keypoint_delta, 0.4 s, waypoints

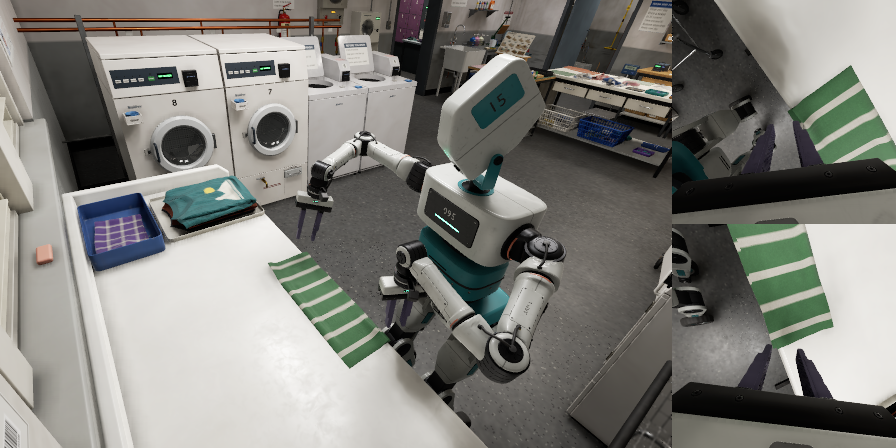R -67 796 1061, -19 96 -18, -97 -22 -12, 45. L 224 817 690, 0 100 0, -99 0 -16, 34. Base. Camera 1731, 3 57 82, 100 -6 0

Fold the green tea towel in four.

R478492476518500505506511541 L488480490499500514500500487 B500500500
